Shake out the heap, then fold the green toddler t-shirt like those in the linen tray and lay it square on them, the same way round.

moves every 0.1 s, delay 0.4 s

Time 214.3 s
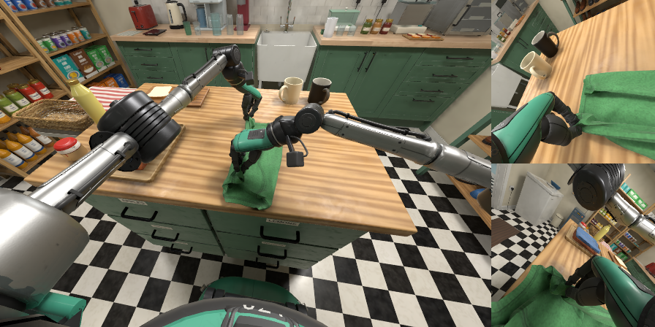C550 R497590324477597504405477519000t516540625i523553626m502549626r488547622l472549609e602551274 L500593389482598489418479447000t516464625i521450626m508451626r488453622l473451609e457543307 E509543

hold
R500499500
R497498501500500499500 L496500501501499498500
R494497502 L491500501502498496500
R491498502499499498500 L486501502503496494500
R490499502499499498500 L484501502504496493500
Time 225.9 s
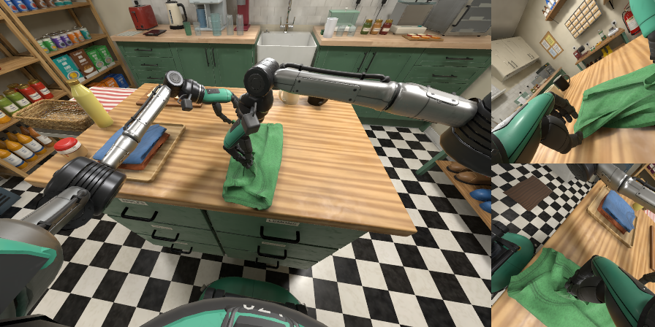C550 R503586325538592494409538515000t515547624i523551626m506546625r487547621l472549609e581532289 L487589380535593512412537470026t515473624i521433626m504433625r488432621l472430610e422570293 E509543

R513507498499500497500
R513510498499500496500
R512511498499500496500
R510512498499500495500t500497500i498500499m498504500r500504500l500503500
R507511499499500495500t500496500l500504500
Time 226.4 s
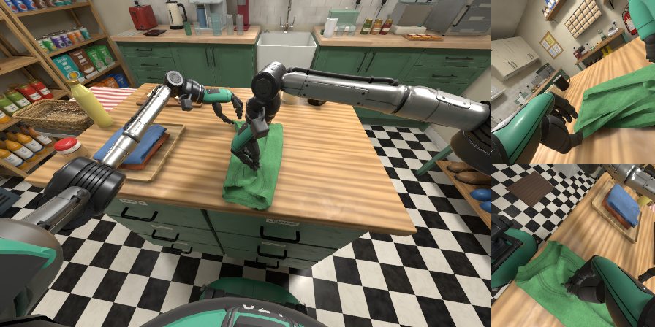C550 R508588324541591493410542515000t515547624i523551626m506546625r487547621l472549609e584532287 L487589380535593512412537470026t515473624i521433626m504433625r488432621l472430610e422570293 E509543

R504510499500500496500
R503508499500500497500t504534483i497475489m500489495r500497501l500498500
hold
R501501500
hold
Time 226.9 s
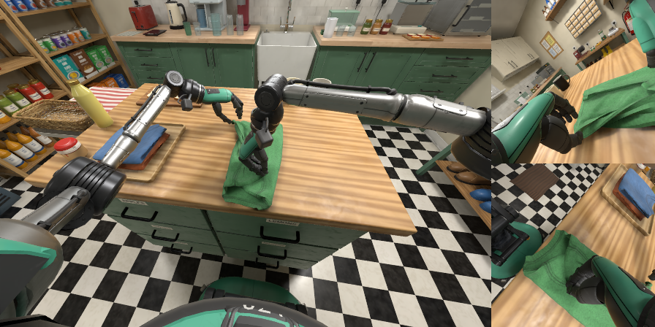C550 R513595323548587492414549514000t515545624i521553626m504548624r487551621l472552609e585534287 L487589380535593512412537470026t515473624i521433626m504433625r488432621l472430610e422570293 E509543

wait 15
R501500500t503531483i497478490m498491495
R502500499t502520490i498488495m498498497r500505500l499505501
R503500499t500497498i499501498m498509500r500512500l498511501
R503499499t499484500i499512499m498518500r500519500l499516500
R504499499t500479501i500512500m499517501l501516499
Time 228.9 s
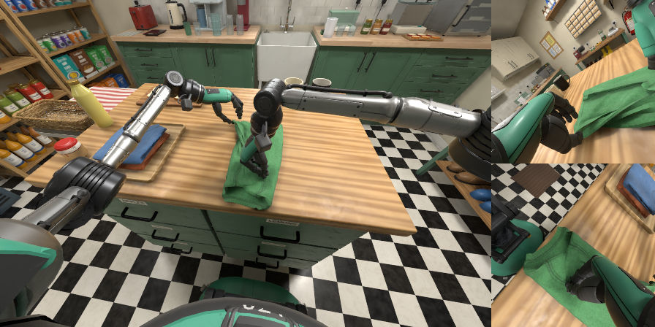C550 R514595324549587492415550514000t516547624i522553627m507547625r487547622l472549609e585534287 L487589380535593512412537470026t515473624i521433626m504433625r488432621l472430610e422570293 E509543

R504499499t499481502i500511500r500510500
R505499499i500505500m499506501
R505499499i499502499m499504500e503496499
R505499500m499504500
R505499500
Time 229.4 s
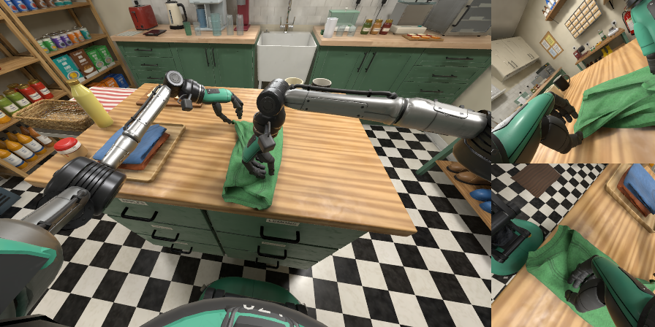C550 R516595323549587492414550514020t515530624i522565626m505564625r487566622l472568609e586534287 L487589380535593512412537470026t515473624i521433626m504433625r488432621l472430610e422570293 E509543

R506498499
R507498498m500501500
R508496498
R510494499m501500500
R512490500500502502500
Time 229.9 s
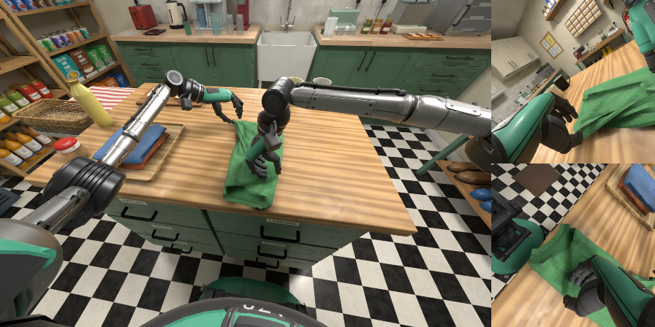C550 R518594323549587492414550514027t515526625i521567625m503569625r487568622l472570609e588533285 L487588380535593512412537470026t515473624i521433626m504433625r488432621l472430610e422569293 E509543

R513487500501504506500m500499500
R514483501502506509500m500498500
R515480502502507511500
R515477502503508511500
R515476502503508511500
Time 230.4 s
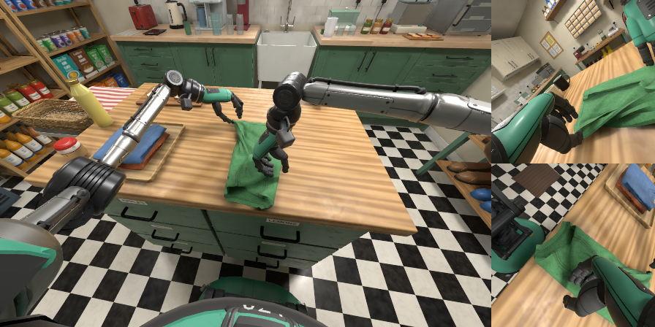C550 R523591322546589491413547517027t515526625i521567625m504569625r487568622l472570609e594532282 L487588380535593512412537470026t515473624i521433626m504433625r488432621l472430610e422569293 E509543

R512477503503507511500
R509481504503507509500e515496485
R505489502502505506500
R502495501
hold
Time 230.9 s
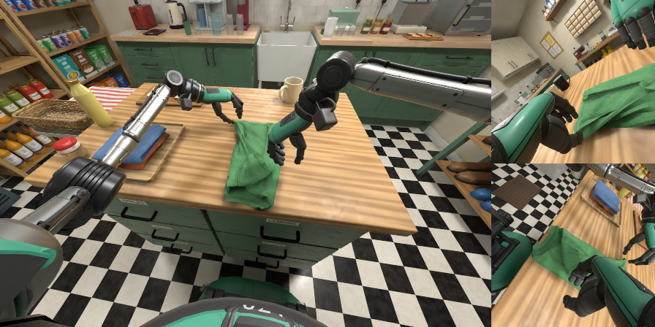C550 R530579324524597492409526531026t515526625i521567625m504567625r487568622l472570609e607532273 L487588380535593512412537471026t515473624i521433626m504433625r488432621l472430610e422569293 E509543

hold
R500500500 L499499498500500499500t500503500i500498499m500498500r500498500l501498500
L499499495t500508500i500492499m500492500r500492500l501492500
L499500492501500499500t500513500i500487500m500487500r500488500l501489500
L500501491501500499500t500516500i500483500m500484500r500486501l500484500
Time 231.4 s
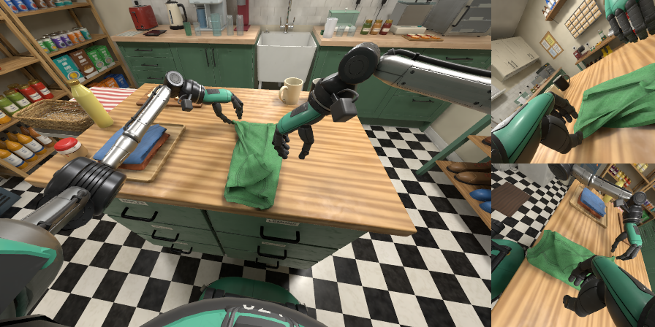C550 R531577325521598492409522535026t515526625i521567625m504567625r487568622l472570609e609531270 L487589380535593512412537470026t515473624i521433626m504433625r488432621l472430610e422570293 E509543

L500502491500500498500t500515500i500485500m500485500r500485500
L500501491500500498500r500490500
L501502491501500498500l500496499
L503503491501500498500t500502500m500499500
L505505492500500498500
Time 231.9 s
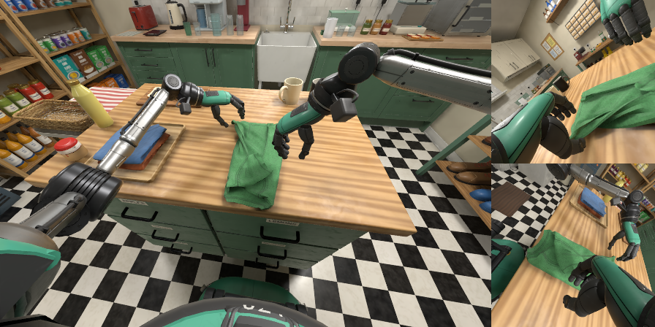C550 R531577325521597492409522535026t515526625i521567625m504567625r487568622l472570609e609531270 L487589377537592513413539471061t515490624i521415625m504415625r487416622l472412610e419572291 E509543

L507506493500500498500
L509507495
L509506497501500498500
L508506498
L507504499
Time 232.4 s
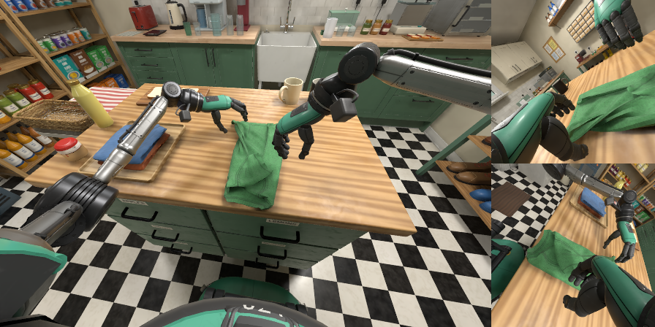C550 R531577325521597492409522534026t515526625i521567625m504567625r487568622l472570609e609531270 L489591373541590514414543471070t515496624i521411625m504411625r487410622l473409609e417575287 E509543

L506504499
L504503500
L502502500
L501500500
hold
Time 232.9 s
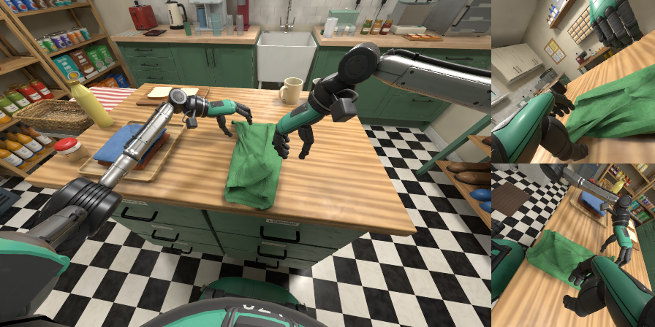C550 R531577325521597492409522534026t515526625i521567625m504567625r487568622l472570609e609531270 L493594372542590514415544471070t515496624i521411625m504411625r487410622l473409609e419577286 E509543

hold
L504500499
L507501499499501501500
L509501499
L508501501
L508500503
L507499505
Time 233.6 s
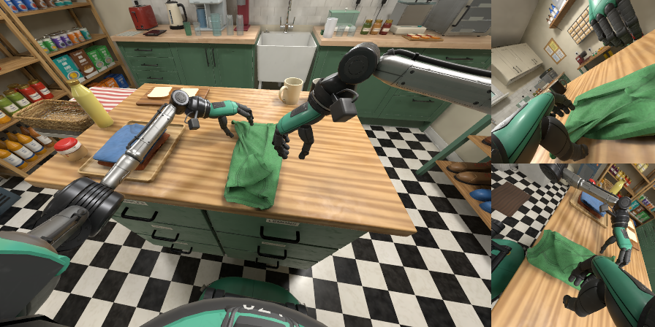C550 R531577325521597492409522534026t515526625i521567625m504567625r487568622l472570609e609531271 L495595372542590514415544471070t515496624i521411625m504411625r487410622l473409609e420578287 E509543

L506499507
L506499508
L505499509
L505498510
L504497510
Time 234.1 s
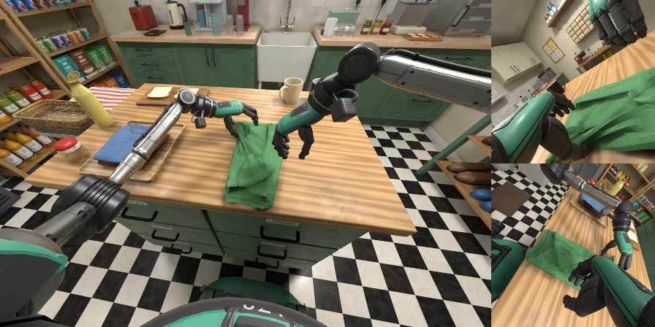C550 R531577325521597492409522534026t515526625i521567625m504567625r487568622l472570609e609531270 L498595373541590513414543472070t515496624i521411625m504411625r487410622l473409609e423577289 E509543

L504497510
L504497510
L503497511
L504497510
L504498509
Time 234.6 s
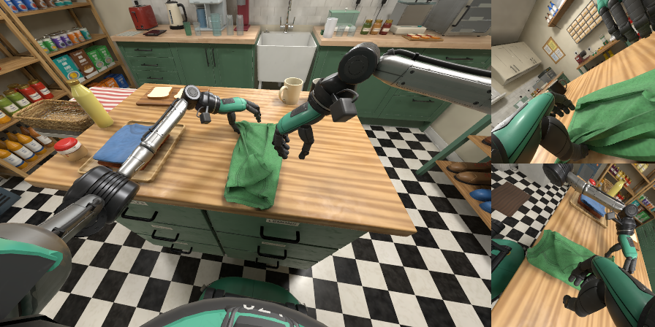C550 R531577325521597492409522534026t515526625i521567625m504567625r487568622l472570609e609531270 L500594378541590513414543472070t515496624i521411625m504411625r487410622l473409609e428574293 E509543

L504498508
L503498507
L502498504
hold
hold
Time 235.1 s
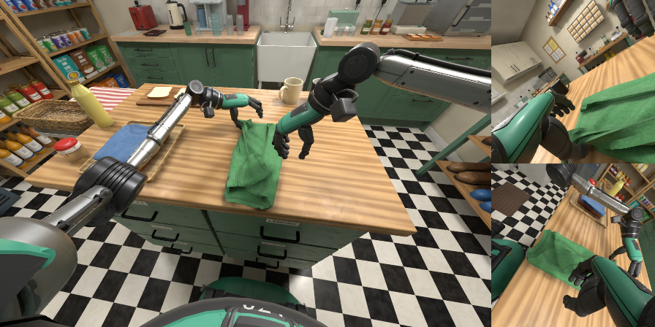C550 R531577325521597492409522534026t515526625i521567625m504567625r487568622l472570609e609531270 L503593384541590513414543472070t515496624i521411625m504411625r487410622l473409609e433571296 E509543

hold
hold
L498499501501499500500t500495500i500506500m500505500r500505500l500505501
L497499502501499499500l500505501
L496499501t500495500i500506500m500505500r500505500l500503500
L496499501t500496500i500505500m500505500r500505500l499499499
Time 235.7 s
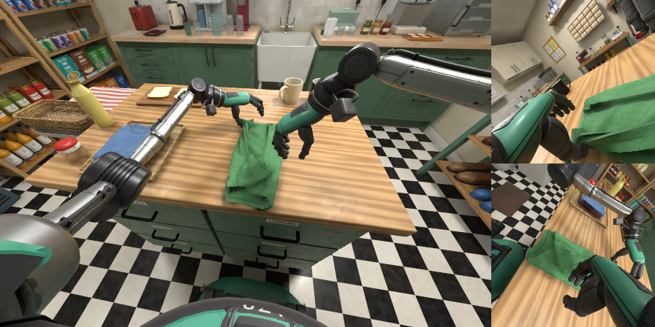C550 R531577325521597492409522534026t515526625i521567625m504567625r487568622l472570609e609531270 L503593385541590513414543472070t515496624i521411625m504411625r487410622l473409609e434570297 E509543

L496499501t500496500i500505500m500505500r500505500l499497498
L496499501t500496500i500505500m500505500r500505500l499496498
L497500500t500496500i500505500m500505500r500505500l499492498
L497499500t500496500i500505500m500505500r500505500
L496499500t500496500i500505500m500505500r500505500
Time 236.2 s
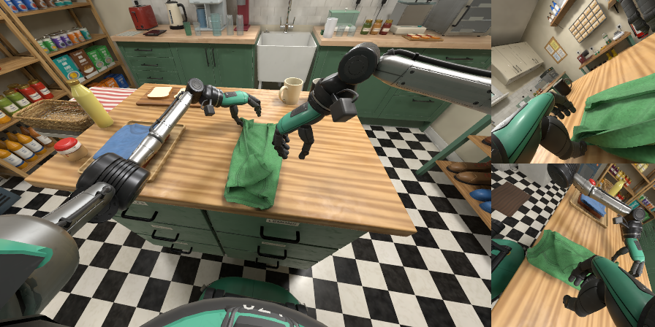C550 R531577325521597492409522534026t515526625i521567625m504567625r487568622l472570609e609531270 L501592386542590514415544471054t515489624i521421625m504419625r488419622l473418611e433570297 E509543

L496499500t500496500i500505500m500505500r500505500
L496500500t500496500i500505500m500505500r500505500
L497499501t500496500i500505500m500505500r500505500
L496499501t500496500i500505500m500505500r500505500
L497499501t500496500i500505500m500505500r500505500
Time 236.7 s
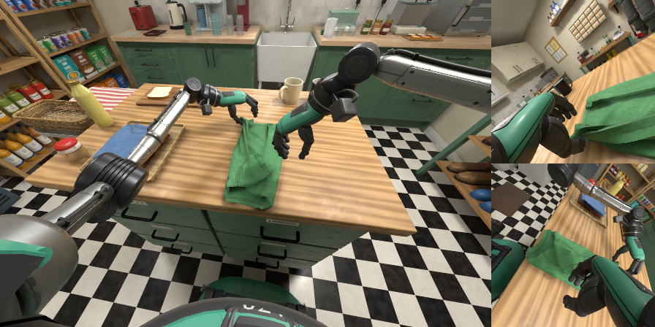C550 R531577325521597492409522534026t515526625i521567625m504567625r487568622l472570609e609531270 L500592386542590514415544471042t515483624i521427625m504426625r488426622l472410609e433570297 E509543

L496500500t500496500i500505500m500505500r500505500
L497499500t500496500i500505500m500505500r500505500
L497500500t500496500i500505500m500505500r500505500
L497500499t500496500i500505500m500505500r500505500
L497501499t500495500i500505500m500505500r500505500
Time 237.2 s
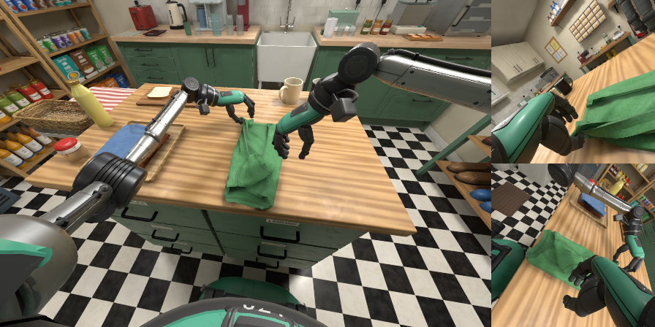C550 R531577325521597492409522534026t515526625i521567625m504567625r487568622l472570609e609531270 L498592386542590514415544471028t515478624i521435625m504434625r488434622l472410609e432570297 E509543

L497501499t500495500i500505500m500505500r500505500
L497501499t499495500i500505500m500505500r500505500
L497501499t499496500i500505500m500506500r500505500
L497501499t500495500i500506500m500506500r500505500
L497501499t500495500i500506500m500506500r500505500
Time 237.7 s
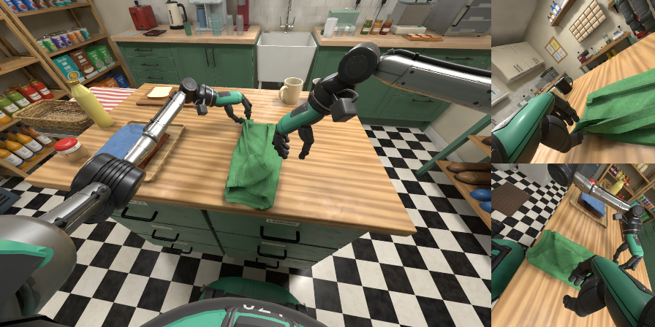C550 R531577325521597492409522534026t515526625i521567625m504567625r487568622l472570609e609531270 L496593386542590514415544471014t516471625i521443625m504442626r488441622l472410609e431570296 E509543

L497501499t500495500i500507499m500506500r500505500e494499500
L498501499t500495500r500505500e495499500
L498500499t500493499m500504499r500504500
Lt500495498i499502499
Lt502482494i499509497m501506497
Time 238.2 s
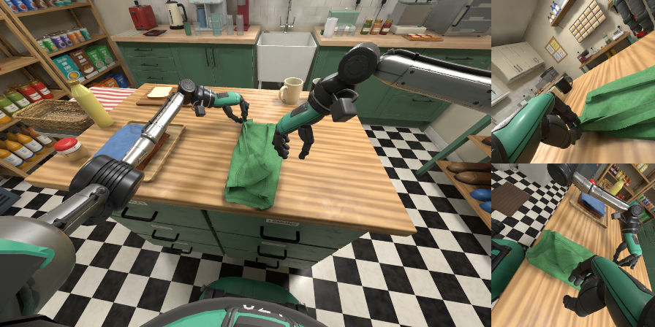C550 R531577325521597492409522534026t515526625i521567625m504567625r487568622l472570609e609531270 L494593386542590515415544471001t515466625i521450626m504450627r488450622l472410609e430570296 E509543

Lt503470488i498515493m501509495l500501500
Lt505462482i497519490m501511493
Ll500502500
Li497520490m501512493l500502501
Ll500503501
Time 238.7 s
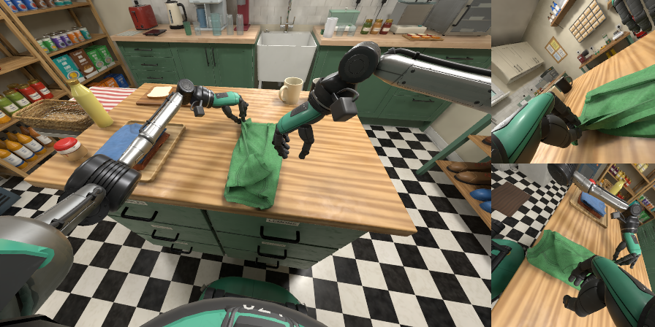C550 R531577325521597492409522534026t515526625i521567625m504567625r487568622l472570609e609531270 L494593385542590514415544471000t515466625i522451625m504451627r488453622l472410609e429570296 E509543

Ll501502500
Ll501500500
Ll500499500
Lm502508495
L499498500500500501500l500499500
L498497500
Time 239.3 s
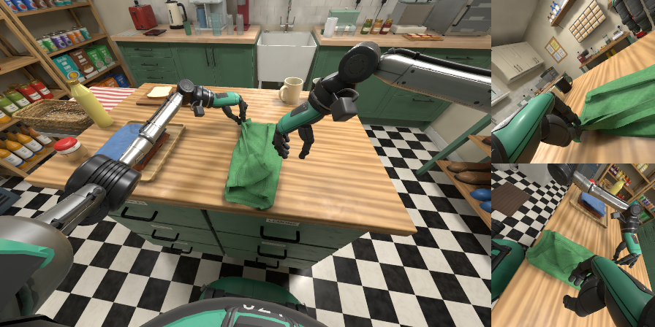C550 R531577325521597492409522534026t515526625i521567625m504567625r487568622l472570609e609531270 L494593385542590514415544471000t515463625i522450626m503454625r488453622l473413610e429570296 E509543

L496494501499500502500
L495493501499500503500
L495491501499500504500
L496491500499500504500
L497489500499500504500
L498490499498500504500
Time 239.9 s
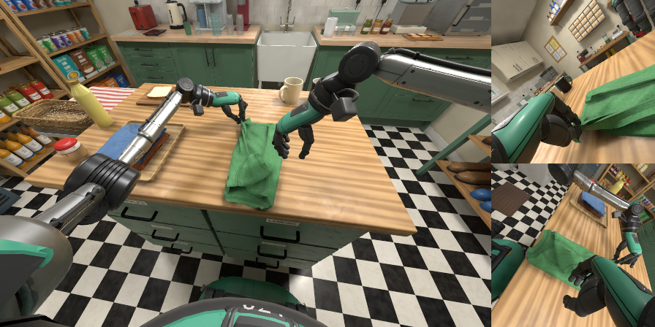C550 R531577325521597492409522534026t515526625i521567625m504567625r487568622l472570609e609531270 L493591386540591514414542471000t515463625i522450626m503455625r488453622l472411609e428569296 E509543

L499491499
L499492499499501502500
L499495499
L500498499500500501500
hold
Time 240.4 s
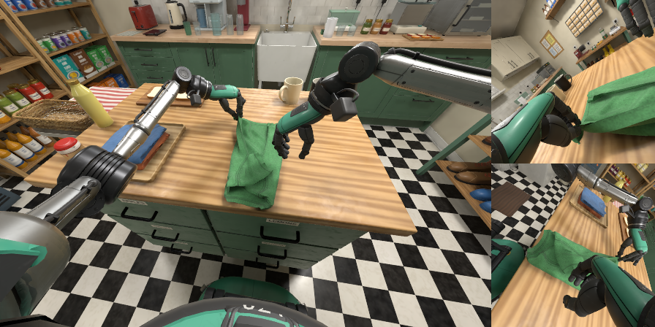C550 R531577325521597492409522534026t515526625i521567625m504567625r487568622l472570609e609531270 L491587386534594511411535470000t515463625i522450626m503455625r488453622l472412609e428565298 E509543

hold
L500499500
hold
L500500500500500502500
L499501500501500504500
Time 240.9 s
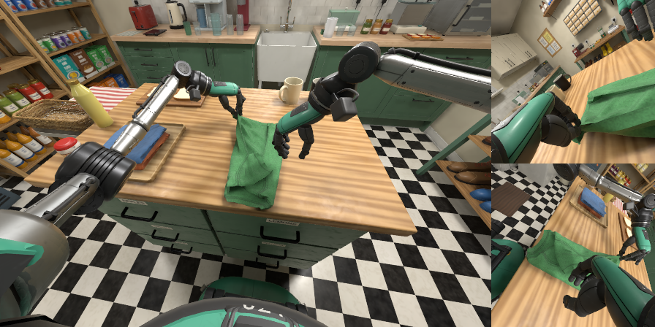C550 R531577325521597492409522534026t515526625i521567625m504567625r487568622l472570609e609531270 L491586385532594511411534470000t515463625i522450626m503455625r488453622l472412609e428564298 E509543

L499501500501500506500
L499501499501500508500
L499502499501500510500
L499503500502500511500
L500503500502500513500
L501505500502500514500
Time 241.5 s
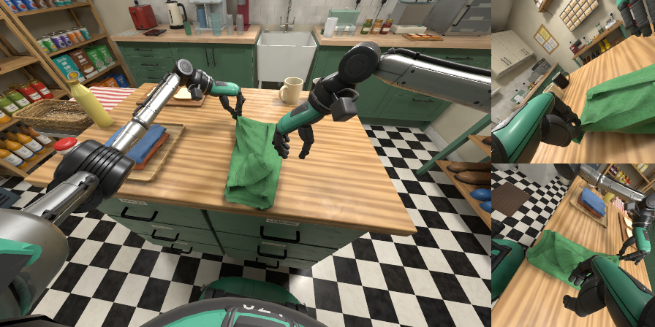C550 R531577325521597492409522534026t515526625i521567625m504567625r487568622l472570609e609531270 L490586385523597512408526470000t515463625i522450626m503455625r488453622l472412609e428563299 E509543

L502505500502500514500
L502506500502500515500
L503506500503500516500
L504507499503500516500
L505507499503500516500
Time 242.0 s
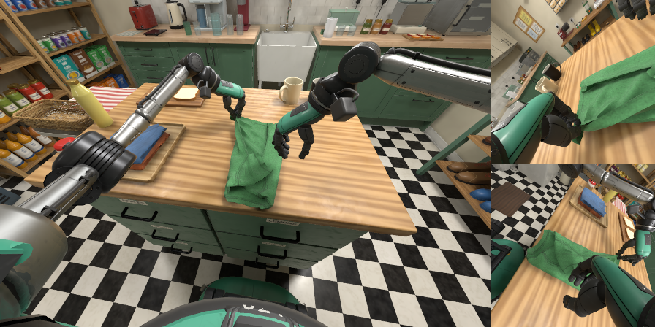C550 R531577325521597492409522534026t515526625i521567625m504567625r487568622l472570609e609531270 L489589386503599514405507471000t515463625i522450626m503455625r488453622l472412609e429559301 E509543

L506507499502500517500
L507506500502500517500
L509506499502500516500
L511505499503500515500
L512505498503500513500
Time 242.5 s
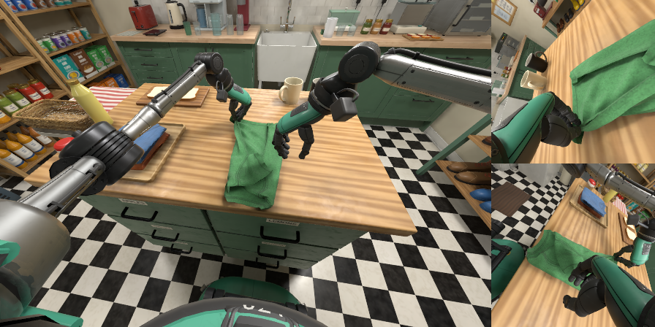C550 R531577325521597492409522534026t515526625i521567625m504567625r487568622l472570609e609531270 L490592386475595518406481471000t515463625i522450626m503455625r488453622l472412609e435555304 E509543

L513504498502500511500
L512505498501500510500
L511503499501500508500
L510503499501500506500
L508502499501500504500
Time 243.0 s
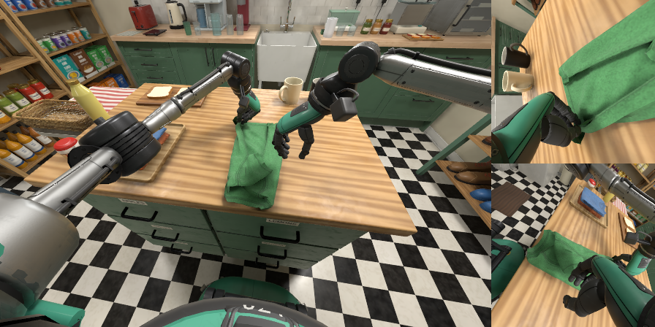C550 R531577325521597492409522534026t515526625i521567625m504567625r487568622l472570609e609531270 L495595385452585521414459469000t515463624i522450626m503455625r488453622l472412609e445552306 E509543

L506502499501501503500
L504501500
L502500500
hold
hold
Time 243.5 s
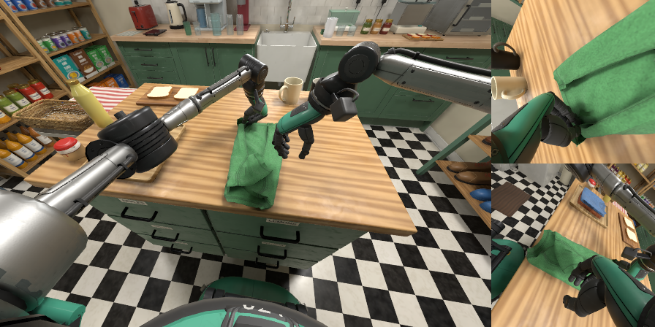C550 R531577325521597492409522534026t515526625i521567625m504567625r487568622l472570609e609531270 L499596385443579522419451469000t515463624i522450626m503455625r488453622l472412609e453550306 E509543

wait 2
L503500499
L506500499
L509500499
L509501499500499500500
L508501499
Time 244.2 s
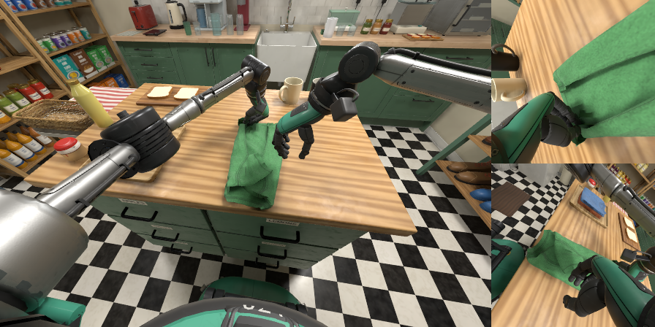C550 R531577325521597492409522534026t515526625i521567625m504567625r487568622l472570609e609531270 L499596385443579523419451469000t515463624i522450626m503455625r488453622l472412609e454550306 E509543

L507500499
L504500499
hold
hold
hold
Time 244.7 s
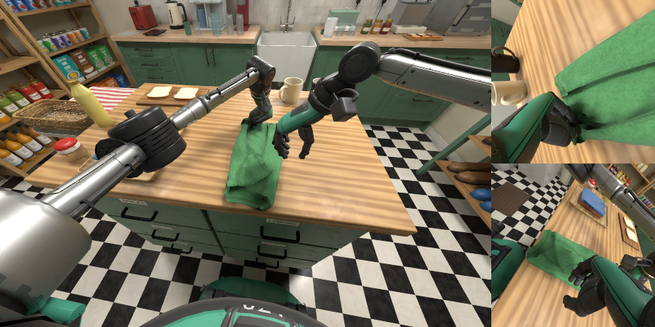C550 R531577325521597492409522534026t515526625i521567625m504567625r487568622l472570609e609531270 L504597385443579522419451469000t515463624i522450626m503455625r488453622l472412609e458549305 E509543

hold
L499499500t504469485i497518491m502506496r500498500l500501500
L499499500500501500500t502483493i499507497m501498499r499494500l501510502
L498498499t500500499i499493500m500489501r499487500l501519501
Lt499507500i499492499m501488500r498484502l501519499
L498499499t499509500i499488499m501486500r500491500l502514497
L499499499t500507501m501491501r500496500l500502499
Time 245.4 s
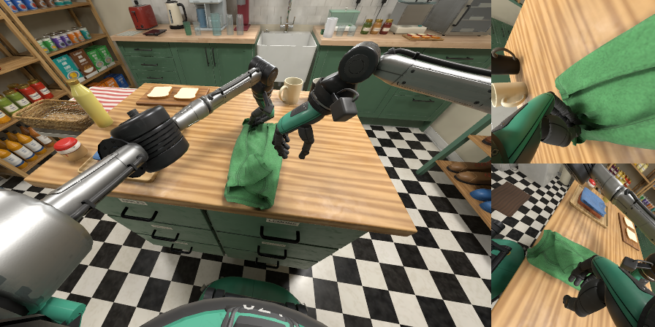C550 R531577325521597492409522534026t515526625i521567625m504567625r487568622l472570609e609531270 L504597385443579522419451469000t515462624i522449626m503454625r488453622l472414610e458549305 E509543

L499498499i500496501m500496501r501499499l499500499
L500498499
L502499499t500499500
L504499499
L505499499
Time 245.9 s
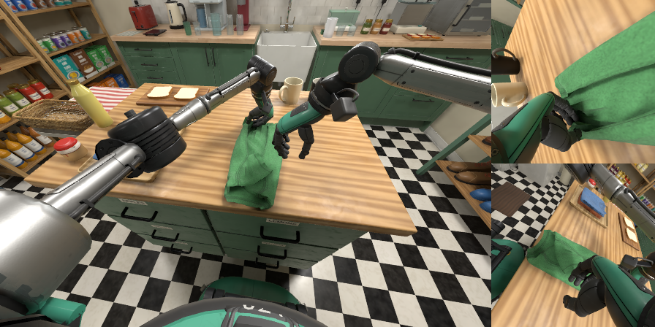C550 R531577325521597492409522534026t515526625i521567625m504567625r487568622l472570609e609531270 L504596384443579523419451469017t515469624i521437625m504437625r487438622l473435610e457549306 E509543

L506499499
L508499498
L510498498
L511498498
L510497498
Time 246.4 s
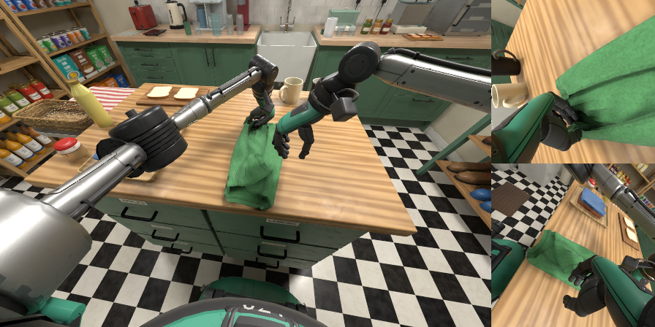C550 R531577325521597492409522534026t515526625i521567625m504567625r487568622l472570609e609531270 L505596384443579523419451469016t515469624i521438626m504438625r487437622l472435609e459549305 E509543

L510495498
L508493499
L507491499
L505490499
L503493499
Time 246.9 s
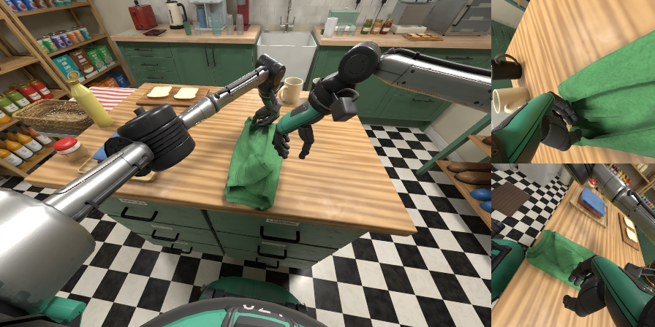C550 R531577325521597492409522534026t515526625i521567625m504567625r487568622l472570609e609531270 L510595383443579523419451469016t515469624i521438626m504438625r487437622l472435609e463547305 E509543

hold
hold
hold
L499495500
L497491500
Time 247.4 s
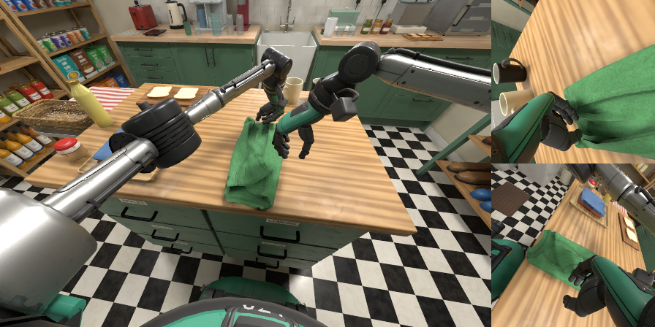C550 R531577325521597492409522534026t515526625i521567625m504567625r487568622l472570609e609531270 L513592383443579523419451469016t515469624i521438626m504438625r487437622l472435609e466545305 E509543

L495487499
L493488499
L491489500499499501500
L489491500498499501500
L487494501496500501500
L484496502493500501500
